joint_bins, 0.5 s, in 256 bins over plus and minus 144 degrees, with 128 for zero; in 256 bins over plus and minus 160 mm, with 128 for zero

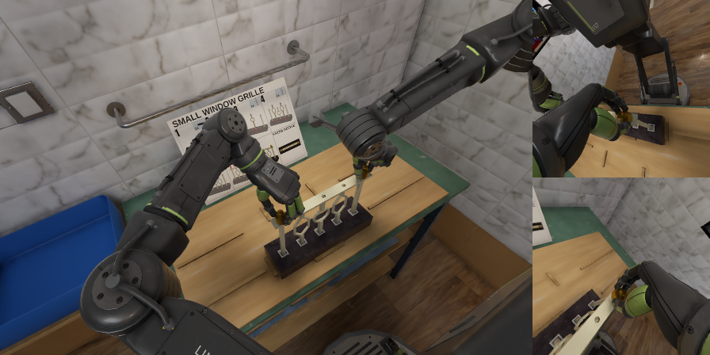R joints 120 17 -115 109 97 -101 154, 428 -120 234, 1 -1 -100, 33 -94 1, 17, tips 15 31 124, 23 62 125, 6 63 125, -10 43 56, -22 41 51. L joints 96 33 -90 83 132 -96 -92, 426 117 237, -1 0 -100, 83 56 -1, 17, tips 15 -30 124, 24 -63 126, 6 -62 125, -10 -42 56, -22 -41 51. Torso joints 449. Base. Camera 132 265 731, 61 -27 -74, -49 -87 -10

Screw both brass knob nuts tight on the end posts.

129 127 127 125 132 128 132 69 126 110 132 129 138 130 128 138 131 128 128 128 128 128 128 128 126 128 126 128 124 123 72 128 142 131 129 118 130 128 119 130 128 128 128 128 128 128 128 128 128 128
